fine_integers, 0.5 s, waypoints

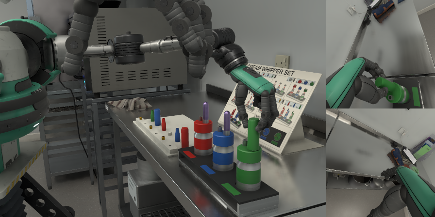R 338 -403 398, -1 0 -100, 98 -19 -1, 96, tips 15 -12 123, 21 106 124, 4 106 125, -13 107 122, -28 104 102. L 593 -9 204, 0 0 -100, -71 71 0, 18, tips 15 -30 124, 24 -63 125, 5 -63 125, -10 -41 58, -21 -40 53. Base. Camera 351 -692 426, 5 97 -25, 100 -6 -3
33806,-40322,39766,-24220,-19981,102,9600,1495,-1204,12306,2111,10565,12424,395,10633,12532,-1254,10668,12163,-2815,10436,10223,59337,-890,20415,12049,-29001,-4,1847,1544,-2998,12394,2382,-6342,12510,540,-6349,12479,-979,-4129,5777,-2131,-4020,5272,0,0,0

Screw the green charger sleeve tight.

33931,-40370,39740,-24216,-19973,117,9600,1492,-1200,12307,2112,10562,12425,393,10631,12533,-1256,10666,12164,-2816,10434,10224,59598,-817,19964,-712,-31367,20,390,1736,-5294,11543,2178,-5059,12111,527,-5216,12046,-976,-4248,5607,-2123,-4109,5133,5,3,1
